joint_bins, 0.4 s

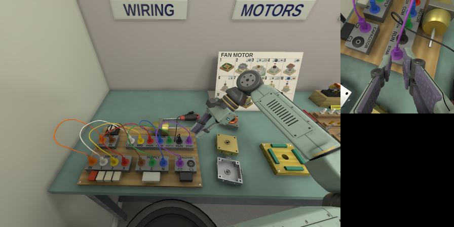R joints 86 91 -78 108 135 -95 101, 577 -99 85, -20 61 -77, 95 32 1, 19. Torso joints 619. Base. Camera 238 2 503, 73 2 -69, 2 -100 0

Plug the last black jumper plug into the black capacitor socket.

95 171 138 104 97 116 129 41 128 128 128 128
